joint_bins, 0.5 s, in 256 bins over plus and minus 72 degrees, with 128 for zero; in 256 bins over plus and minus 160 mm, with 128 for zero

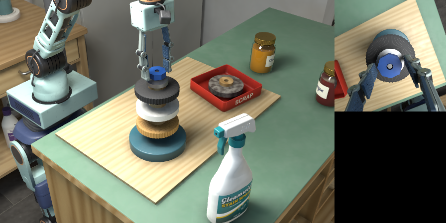R joints 1 30 1 38 -2 108 -170, 574 -11 271, 8 -2 -100, -19 -98 0, 60. Torso joints 450. Base. Camera 1220 -732 842, -52 62 -59, 76 65 0

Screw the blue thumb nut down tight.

128 128 128 128 128 128 128 81 128 128 128 128
